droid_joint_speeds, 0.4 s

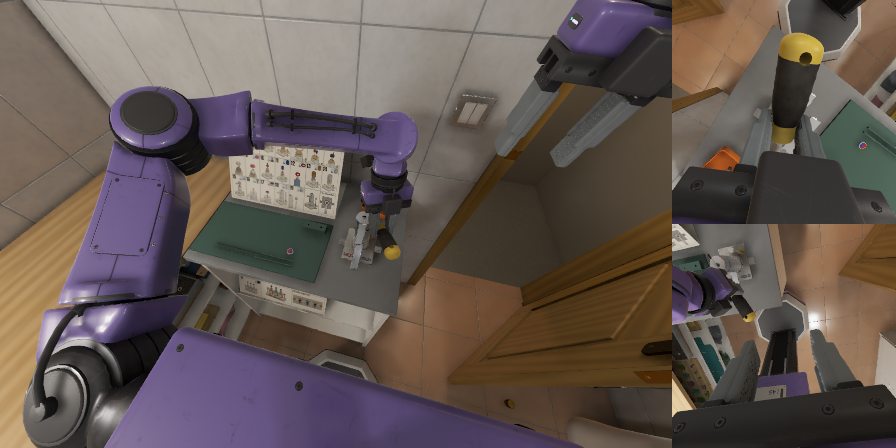R joints 150 38 72 92 87 136 4, 398 -154 499, 0 5 -100, -1 -100 -5, 55. L joints 115 17 71 93 -25 -94 -61, 432 -12 228, -20 -9 -98, -41 91 0, 27. Torso joints 805. Base. Head 14 54. Camera 120 17 661, 56 14 -81, 25 -97 0

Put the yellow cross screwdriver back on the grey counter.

[0.00, 0.00, 0.00, 0.00, -0.01, 0.01, 0.00, 0.42, -0.43, -0.38, -0.13, -0.09, -0.84, 0.38, -0.39, 0.81, 0.001, 0.000, 0.000, 0.000, 0.00, 0.00]
